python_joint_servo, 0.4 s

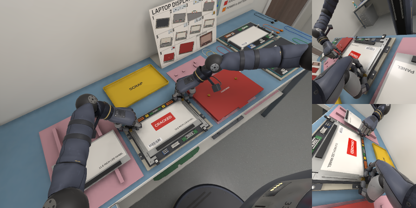R joints 74 52 -92 96 95 -39 -26, 545 -161 3, 3 5 -100, 46 88 5, 5, tips 18 33 106, 19 61 108, 6 44 74, -10 40 65, -22 40 58. L joints 67 26 -72 60 110 -87 -93, 553 117 3, -3 -6 -100, 52 85 -7, 5, tips 17 -33 106, 19 -61 108, 7 -44 73, -10 -41 64, -22 -40 57. Torso joints 643. Base. Camera 216 185 634, 50 -30 -82, -57 -82 -5
right.servo_j([1.286, 0.903, -1.600, 1.676, 1.655, -0.682, -0.451])
right.gripper.move(0.005)
right.move_thumb(0.018, 0.033, 0.106)
right.move_index(0.019, 0.061, 0.108)
right.move_middle(0.006, 0.044, 0.074)
right.move_ring(-0.010, 0.040, 0.065)
right.move_little(-0.022, 0.040, 0.058)
left.servo_j([1.177, 0.461, -1.259, 1.052, 1.917, -1.521, -1.619])
left.gripper.move(0.005)
left.move_thumb(0.017, -0.033, 0.106)
left.move_index(0.019, -0.061, 0.108)
left.move_middle(0.007, -0.044, 0.073)
left.move_ring(-0.010, -0.041, 0.064)
left.move_little(-0.022, -0.040, 0.057)
torso.move(0.643)
base.move(0.000, 0.000, 0.000)

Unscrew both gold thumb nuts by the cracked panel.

right.servo_j([1.068, 0.913, -1.376, 1.885, 0.864, -0.845, 0.566])
right.move_thumb(0.018, 0.032, 0.106)
right.move_index(0.018, 0.061, 0.108)
right.move_ring(-0.009, 0.040, 0.066)
right.move_little(-0.021, 0.040, 0.059)
left.servo_j([1.268, 0.238, -1.373, 0.734, 1.870, -1.837, -2.141])
left.move_index(0.018, -0.061, 0.108)
left.move_middle(0.006, -0.044, 0.074)
left.move_ring(-0.010, -0.041, 0.065)
left.move_little(-0.022, -0.040, 0.059)
torso.move(0.644)
